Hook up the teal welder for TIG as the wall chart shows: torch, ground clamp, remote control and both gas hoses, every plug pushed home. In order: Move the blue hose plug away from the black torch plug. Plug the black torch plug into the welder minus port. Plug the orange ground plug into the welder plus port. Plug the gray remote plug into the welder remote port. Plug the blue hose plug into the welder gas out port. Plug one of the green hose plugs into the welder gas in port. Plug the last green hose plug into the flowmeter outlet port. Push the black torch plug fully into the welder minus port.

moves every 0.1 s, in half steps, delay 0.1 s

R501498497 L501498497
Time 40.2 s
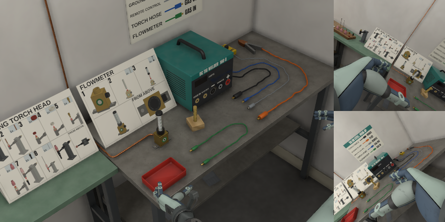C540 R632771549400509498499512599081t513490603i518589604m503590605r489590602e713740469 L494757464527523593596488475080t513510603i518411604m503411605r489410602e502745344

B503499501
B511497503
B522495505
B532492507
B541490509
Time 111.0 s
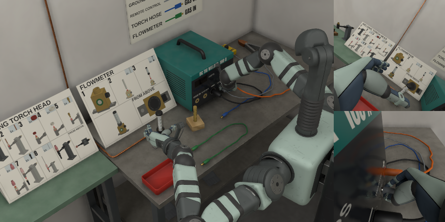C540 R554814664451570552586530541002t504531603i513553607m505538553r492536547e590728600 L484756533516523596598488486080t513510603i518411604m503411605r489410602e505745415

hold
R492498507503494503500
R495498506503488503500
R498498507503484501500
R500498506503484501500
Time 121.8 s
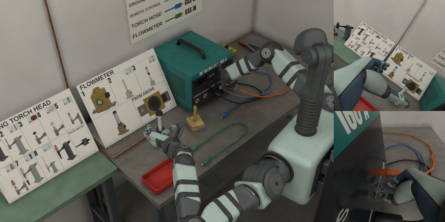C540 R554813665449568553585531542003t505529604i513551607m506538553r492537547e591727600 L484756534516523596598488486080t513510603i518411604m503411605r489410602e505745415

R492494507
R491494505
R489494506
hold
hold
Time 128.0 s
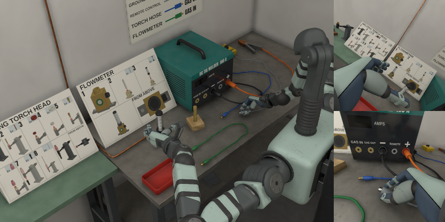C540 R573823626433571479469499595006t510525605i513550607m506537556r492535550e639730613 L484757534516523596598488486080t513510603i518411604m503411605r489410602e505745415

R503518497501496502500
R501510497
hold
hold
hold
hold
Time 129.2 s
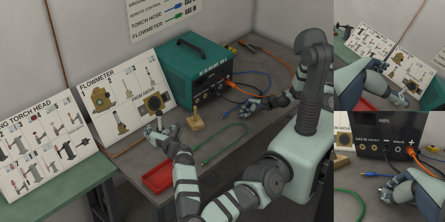C540 R573826626433570477466498594006t510525605i513550607m506537556r492535550e639733614 L484757534516523596598488486080t513510603i518411604m503411605r489410602e505745415

Ri500500499
Rt500499500i500500499
Rt500499500i500501500
Ri500503500
Rt500496500i499508499
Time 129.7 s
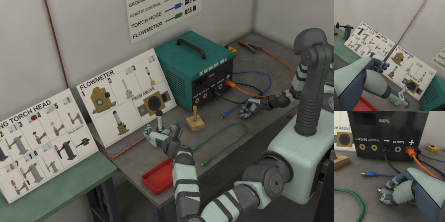C540 R573826626433570477466498594009t510522606i514550607m506537556r492535550e639733614 L484757534516523596598488486080t513510603i518411604m503411605r489410602e505745415

Rt502494499i499513497m500500503r500499503
Rt502492498m500499504r500499504
Rt502496499i500505499m500500504r500499504
Rt501501500i500500501m500500503r500499503
Rt500504500i500498501
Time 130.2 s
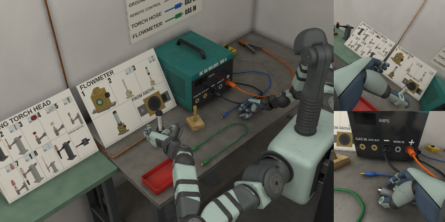C540 R573826626433570477466498594021t512515604i513562605m506537560r492534554e639733614 L484757534516523596598488486080t513510603i518411604m503411605r489410602e505745415

Ri500498500r500500501
Rt500502500m500500501
hold
hold
R511482503500498500500
R522468510
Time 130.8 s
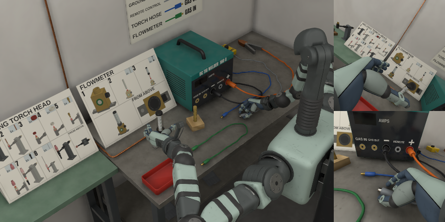C540 R574825626433570477465498594016t512519604i513559605m506537562r492534555e640732614 L484757534516523596598488486080t513510603i518411604m503411605r489410602e505745415

R531462513500494500500
R538464515500490500500
R534472514500488500500
R526482511500490500500
R514490506
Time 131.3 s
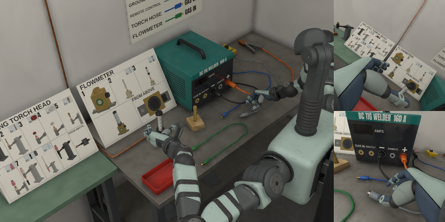C540 R582817630435570471458498591016t512519604i513559605m506537562r492534555e643724610 L484757534516523596598488486080t513510603i518411604m503411605r489410602e505745415

hold
hold
hold
R486510488502506499500
R471522480502512499500
R471530480502512499500
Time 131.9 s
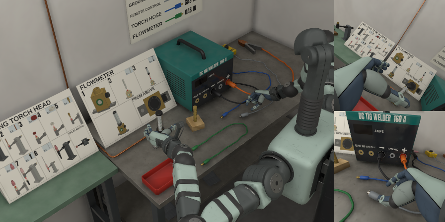C540 R579819628434571475462497592016t512519604i513559605m506537562r492534555e642726611 L484757534516523596598488486080t513510603i518411604m503411605r489410602e505745415

R476536484502510499500
R486530490
R496524495
R501518497
R501514497
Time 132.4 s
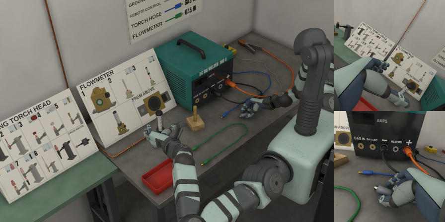C540 R576827626433571478466497594016t514519604i513559605m506537562r492534555e641734614 L484757534516524596598488486080t513510603i518411604m503411605r489410602e505745415

hold
hold
Rt497499500
Ri500499500
Rt497505499i500495499m500500499
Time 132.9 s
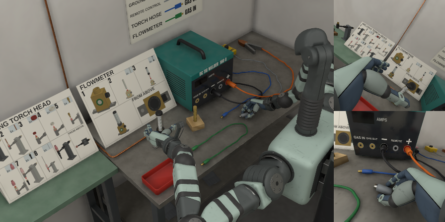C540 R576827626433571478466497594016t515520604i513559605m506537562r492534555e641735614 L484757534516523596598488486080t513510603i518411604m503411605r489410602e505745415

R499502498t498511498i501489498m500500497r500500498
R499500498t499516496i502484496
R500500500500500500500t499515496i502487496m500500497r500500497
Rt499513496i501488496m500500497
R502498499r500500498
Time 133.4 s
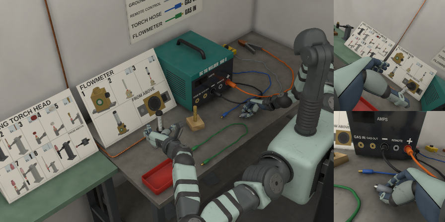C540 R575827626433571478466497594005t515526603i513551604m506537558r492534552e641734614 L484757534516523596598488486080t513510603i518411604m503411605r489410602e505745415

Rt500513496i502488496m500500497r500500498
Rt499508498i501493498r500500498
Rt499504499i501497499m500500498r500500498
Rm500500498r500500498
Rm500501498r500501498
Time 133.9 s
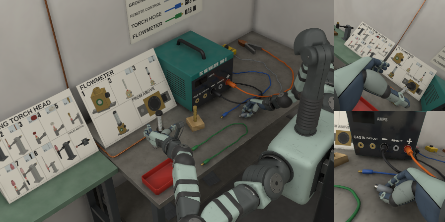C540 R575827626433571478466497594006t515526603i513553604m506537555r492534549e641734614 L484757534516523596598488486080t513510603i518411604m503411605r489410602e505745415

Ri500495499
R501496497
R495476497
R486456496498504501500
R475456495496516501500
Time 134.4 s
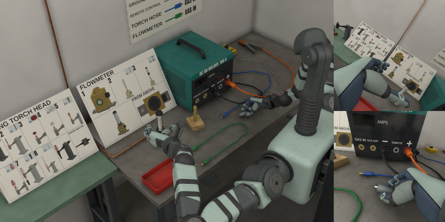C540 R574823626433571478467498594007t514526603i513553605m506538553r492535548e640729613 L484757534516524596598488486080t513510603i518411604m503411605r489410602e505745415

R467466496494526502500
R465472496492532502500
R464478499490534503500
R464480499489536504500
R464480499489536504500t501506499i501493498r500501499
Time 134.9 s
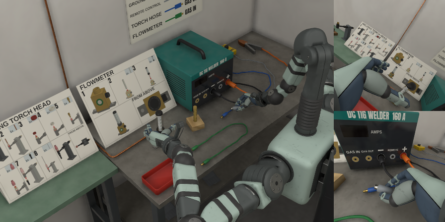C540 R564815626427568493496506600007t513526603i513553605m506538553r492535548e628720609 L484757534516523596598488486080t513510603i518411604m503411605r489410602e505745415

R467480502490536503500
R475486508490536503500t501507499i501492498
R487492519490536503500t502509498i502490497
R497496530490538503500t502511497i502489496
R503500537489538504500t502512496i502487496
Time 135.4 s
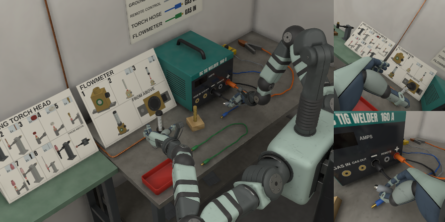C540 R558812631426566512529515595006t514526604i513552605m506538553r492536547e610713602 L484757534516523596598488486080t513510603i518411604m503411605r489410602e505745415

R506502538489538504500t501514495i502486495
R506502538490536503500t501511496i502489496
R506502538490536503500t501509497i502490496
R509504543490538503500t500504499i500495498m500500499
R510506545490536501500i500495499
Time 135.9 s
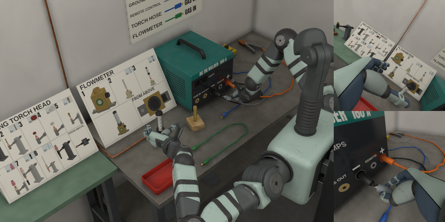C540 R559813643431566531558525577006t515526604i513552604m506538553r492536547e603716601 L484757534516523596598488486080t513510603i518411604m503411605r489410602e505745415

R512506544490532501500m499500500
R511506543492528502500m500500501
R503504537496518501500
R491500530498508501500t501506499i501493498
R493500517
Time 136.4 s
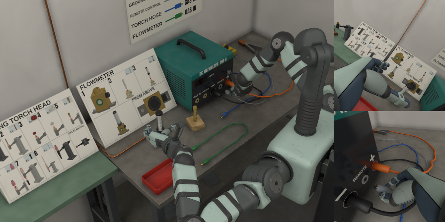C540 R560814654438568540573530561007t514526604i513552605m506538553r492536547e601719602 L484757534516523596598488486080t513510603i518411604m503411605r489410602e505745415

hold
R502498499
hold
R500498500
R497498509501498502500
R491496519503496501500
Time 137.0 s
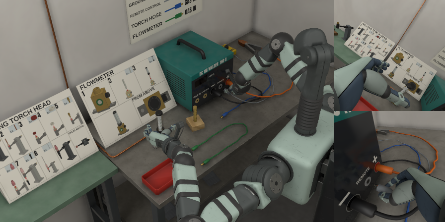C540 R559814656438567540573530562007t515526604i513552605m506538553r492536547e601720602 L484757534516523596598488486080t513510603i518411604m503411605r489410602e505745415

R492496521503496501500
R493496517
R495498512501498502500
R498502507
R499502504
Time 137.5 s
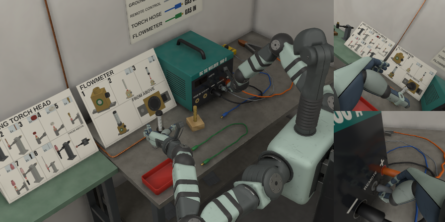C540 R557814661436566539571530564007t515526604i513552605m506538553r492536547e601722603 L484757534516523596598488486080t513510603i518411604m503411605r489410602e505745415

R499502503500502500500
R496500501500506500500
R496496501501508502500
R496496501t501507498
Rt501509497i501491497
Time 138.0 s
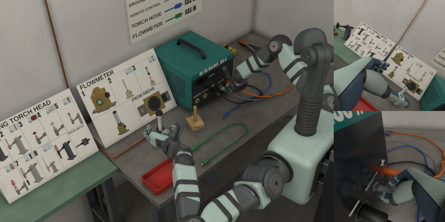C540 R556814661438566542573530561006t514526604i513552605m506538553r492536547e599723603 L484757534516523596598488486080t513510603i518411604m503411605r489410602e505745415

Rt502511497i502489497
Rt501512497i502487496
Rt502516495i503483494
R501498502500496500500t503520492i504478491
R501498504500492500500t503521491i504478490
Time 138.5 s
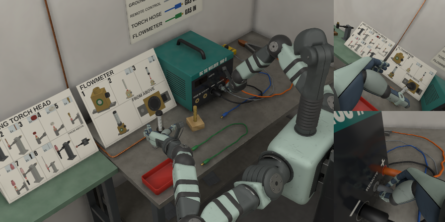C540 R556814661437566541573530562005t514528604i513552605m506538553r492536547e600722603 L484757534516523596598488486080t513510603i518411604m503411605r489410602e505745415

R500498506i504477490m500500499
R497498505
R495496504501502502500
hold
R494498502500502500500
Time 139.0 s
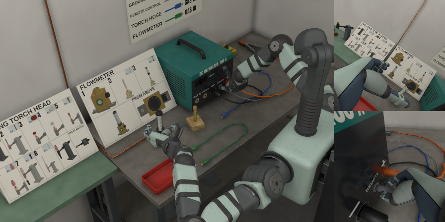C540 R556814662437566540572530562004t514528604i514552605m506538552r492536547e600722603 L484756534516523596598488486080t513510603i518411604m503411605r489410602e505745415

hold
R495498504
hold
Rt505523490i504474488
R495496504503502501500t505525489i504472486
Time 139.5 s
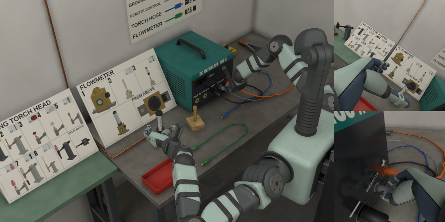C540 R556814662438567541573530562004t513528604i514552605m506538552r492536547e600723603 L484757534516523596598488486080t513510603i518411604m503411605r489410602e505745415

R492496502503506501500
R492498502501508502500
R493496504501506502500t505526488
R494496506501504502500
R491496505501504502500
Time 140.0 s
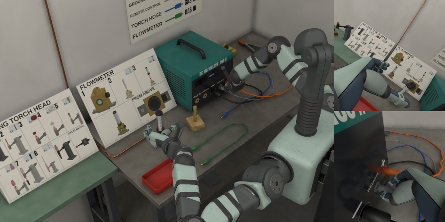C540 R556814662440567544576530558004t514528604i513552605m506538552r492536547e597724602 L484757533516523596598488486080t513510603i518411604m503411605r489410602e505745415

hold
hold
hold
R496496508503496501500
R496496508503492501500
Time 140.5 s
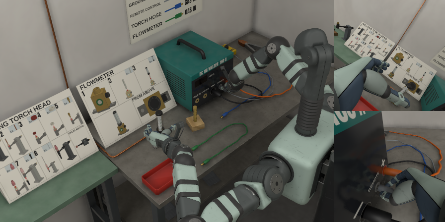C540 R556814662440567544576530558004t514528604i513552605m506538552r492536547e597724602 L484756533516523596598488486080t513510603i518411604m503411605r489410602e505745415

R494496508
R492496509501496502500
R492496509
R490496509501500502500t507526488
hold
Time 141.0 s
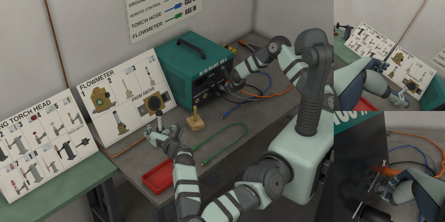C540 R556814662439567542574530560004t513528604i513552605m506538552r492536547e598724603 L484756533516523596598488486080t513510603i518411604m503411605r489410602e505745415

hold
hold
R492494509500500500500t507527487i506471485
R490492509497500497500
R490492509494498495500
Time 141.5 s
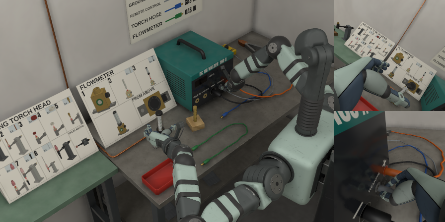C540 R555814662440569541575530559004t513528604i513552605m506538552r492536547e598723602 L484756533516523596598488486080t513510603i518411604m503411605r489410602e505745415

R490492509495498497500
hold
R492496509500500500500
hold
hold
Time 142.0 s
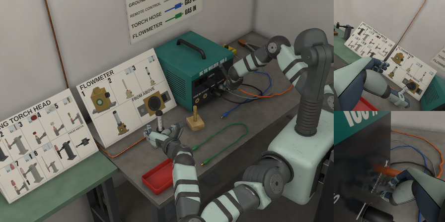C540 R555814663442572539576530558004t514528604i513552605m506538552r492536547e597723602 L484757533516523596598488486080t513510603i518411604m503411605r489410602e505745415

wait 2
R492494509
hold
R492496509
R495496506
R498496501503498501500
R503498497
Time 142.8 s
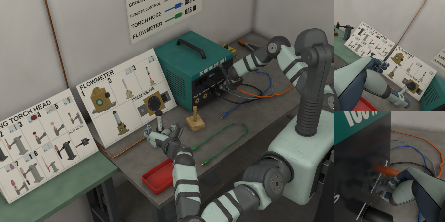C540 R555814663442572539575530559004t515528604i513552605m506538552r492536547e598723602 L484757534516523596598488486080t513510603i518411604m503411605r489410602e505745415

R505498494503498503500
R505498494
hold
hold
hold
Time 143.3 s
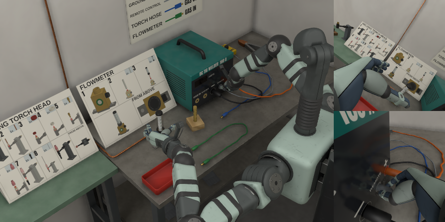C540 R555814662440570539574530560004t517528604i513551605m506538552r492536547e598722602 L484757534516524596598488486080t513510603i518411604m503411605r489410602e505745415

R502498499t502522491i504477490
Rt500508498i501492498
Rt500499500i500501500
R500498500
hold
Rt500499500i500500499
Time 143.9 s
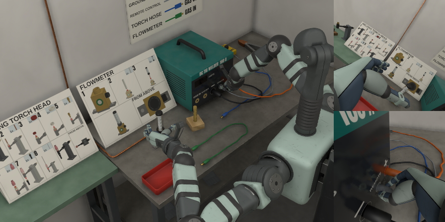C540 R555814662440570539574530560007t517526604i513554605m506538552r492536547e598723602 L484757534516523596598488486080t513510603i518411604m503411605r489410602e505745415

Rt501497500i500502500
Rt499493500i500505500m500499503r500499502
Rt498494500i500506500m500499505r500499504
R503496497t497498500i500502500r500499504
R510482491t497500500i500499500m499500505r500499505
R518464484m499500505r500499504
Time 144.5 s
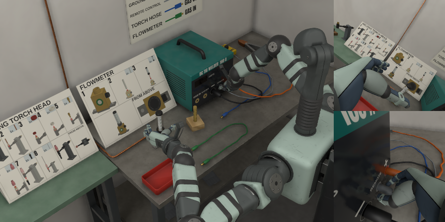C540 R555813661440570539574530560015t515520604i513559605m506537557r492535551e599721602 L484757534516523596598488486080t513510603i518411604m503411605r489410602e505745415

R528452474m500500504r500499503
R533452464m500500502r500500502
R532460463502490499500m500500502
R526472464506476498500
R517490474508470499500
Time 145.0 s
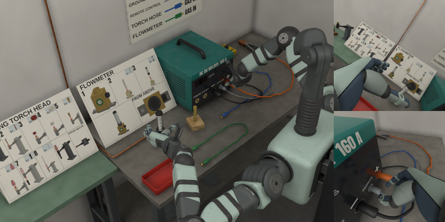C540 R562802653438570536571529565014t513520604i513558605m505536562r492534555e610709599 L484757533516523596598488486080t513510603i518411604m503411605r489410602e505745415

R507504481509468501500
R502510487508466499500
R503510489508464499500
R502510487506464500500
R502508487506464500500
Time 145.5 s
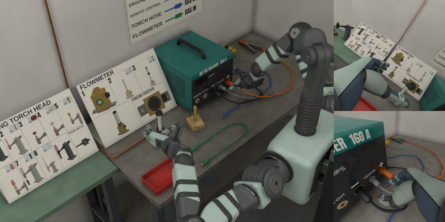C540 R562804647429568520546523586014t513520604i513558605m505536563r492534555e621710602 L484757534516523596598488486080t513510603i518411604m503411605r489410602e505745415

R502508487508464499500
R502508487508464499500
R502508487509466501500
R501510485509464501500
R500510485508464499500
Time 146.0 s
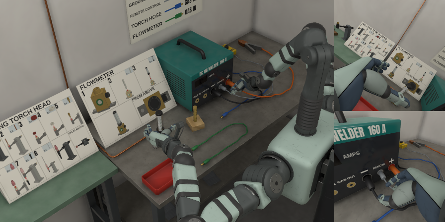C540 R562806643426567501515515598014t513520604i513558605m505536563r492534555e634715606 L484757534516523596598488486080t513510603i518411604m503411605r489410602e505745415

R500508487510464499500
R500508485508464499500
R499508484508464499500
R501508485510464499500
R501508485509464501500
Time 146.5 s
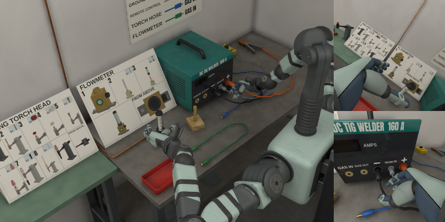C540 R561809638429568481481507598014t513520604i513558605m505536563r492534555e640720609 L484757534516523596598488486080t513510603i518411604m503411605r489410602e505745415

R500508485509466501500
R499510484508466499500
R499508484506466500500
R498506486506470500500
R499506490506476498500
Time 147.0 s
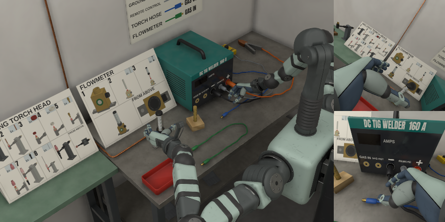C540 R561812634438570465450499587014t513520604i513558605m505536563r492534555e640725611 L484757534516523596598488486080t513510603i518411604m503411605r489410602e505745415

R499504492504484499500
R501500496503492501500
hold
hold
R492510494498494501500
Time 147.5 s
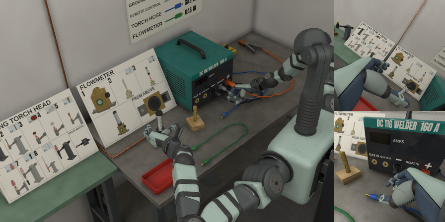C540 R561812633442571461441497581014t513520604i513558605m505536563r492534555e639726611 L484757534516523596598488486080t513510603i518411604m503411605r489410602e505745415

R481522491498486501500
R472530490498480501500
R471534488498478501500
R477538488500484500500
R484536488500490500500
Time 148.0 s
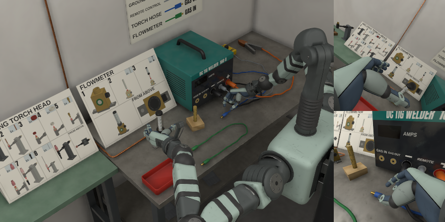C540 R555820631448571451430498571014t513520604i513558605m505536563r492534555e631735615 L484757534516524596598488486080t513510603i518411604m503411605r489410602e505745415

R493532490
R499528492
R503526491
R504526492r500499499
R506524492
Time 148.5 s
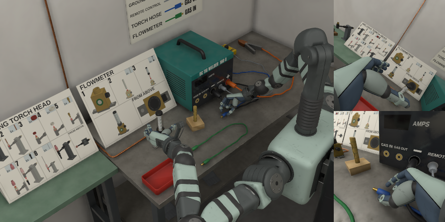C540 R553825630449571451428496569014t513520604i513558605m505536563r491535557e628739616 L484756534516523596598488486080t513510603i518411604m503411605r489410602e505745415

hold
Rr501499498
Rr501499497
R505512488m500501500
R498498482
R490486476r502498497
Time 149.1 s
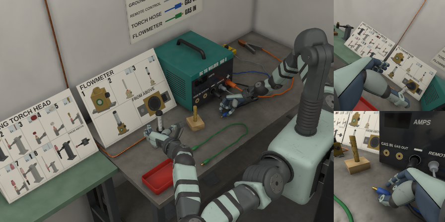C540 R553825630449571452428495569014t513520604i513558605m505536562r491535557e628738616 L484757534516523596598488486080t513510603i518411604m503411605r489410602e505745415

R481488466492502496500
R477500459
R482514464493502498500
R492528473r500499498
R501530485
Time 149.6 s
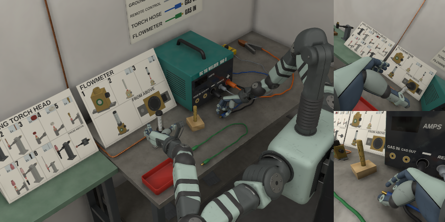C540 R548824625449571451430498571015t513520604i513558605m505537563r493533556e625737615 L484757534516524596598488486080t513510603i518411604m503411605r489410602e505745415

R512532492r499499498
R518528496
R521522500
R524518503
R525518507r501500497
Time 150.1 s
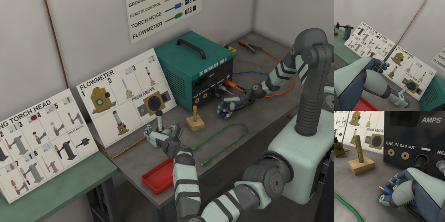C540 R550827627449571452429497571015t513520604i513558605m505537563r491533556e626739616 L484757533516523596598488486080t513510603i518411604m503411605r489410602e505745415

R523522507
R521524506
Rt498501500
R516522499i500499500r501500500
Rt499509498i501491498m500500498r501500499
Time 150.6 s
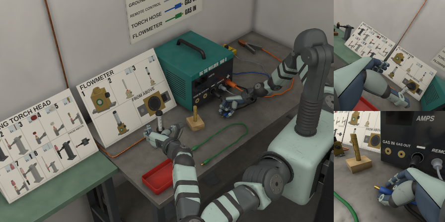C540 R552827629449571451429497570014t515521604i513558605m505537563r491534554e627740616 L484757533516523596598488486080t513510603i518411604m503411605r489410602e505745415

Rt499517495i502484495m500500497r501500497
Rt499517495i502484495r501500497
R515518495t498493502i499508502m500500501r501500501
R517514495t497491502i498510502
R517514495t497490502i498510502r501499502
